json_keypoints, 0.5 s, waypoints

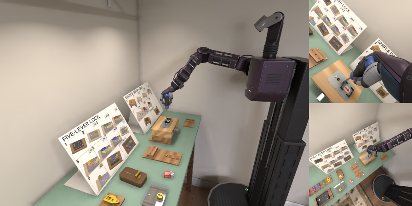R 587 -7 239, 0 7 -100, 100 2 1, 20, tips 12 20 104, 20 53 105, 6 52 105, -8 36 47, -18 35 43. Base. Camera 479 1021 652, 16 -92 -37, -99 -17 -2
{"arm": {"points": [586.7, -15.9, 359.0, 567.0, -7.8, 239.2, 607.3, -7.0, 239.4], "thumb": [11.8, 19.8, 104.2], "index": [19.8, 53.0, 104.7], "middle": [5.5, 52.4, 104.9], "ring": [-8.2, 35.8, 47.2], "little": [-18.1, 34.9, 42.9]}, "base": [0.0, 0.0, 0.000]}

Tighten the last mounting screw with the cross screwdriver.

{"arm": {"points": [593.8, -12.2, 360.4, 579.6, -13.4, 240.6, 597.0, 4.8, 241.0], "thumb": [12.7, 37.0, 99.3], "index": [18.3, 42.5, 100.8], "middle": [5.7, 45.8, 101.6], "ring": [-8.3, 35.1, 46.8], "little": [-17.5, 34.1, 43.5]}, "base": [0.0, 0.1, 0.000]}
